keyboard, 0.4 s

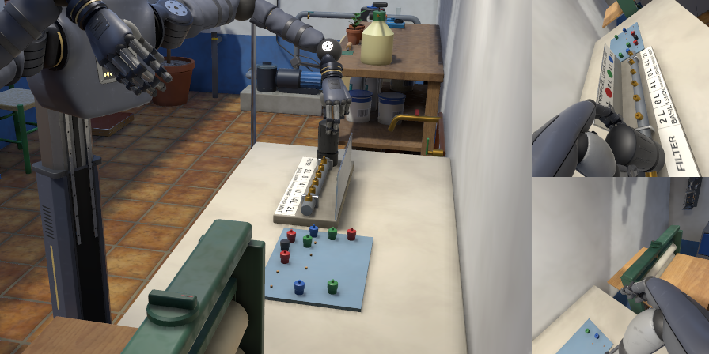R -178 247 1138, 71 67 23, 21 11 -97, 96, tips 15 -12 123, 21 106 124, 4 106 125, -13 107 122, -28 104 102. L 186 559 1825, 0 100 0, -13 0 99, 51, tips 14 -11 125, 24 -77 125, 6 -77 125, -10 -43 56, -22 -42 51. Base. Camera 696, 0 36 93, 100 -1 0

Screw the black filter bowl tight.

L> a2 e43 x15 thumb 1 -1 0
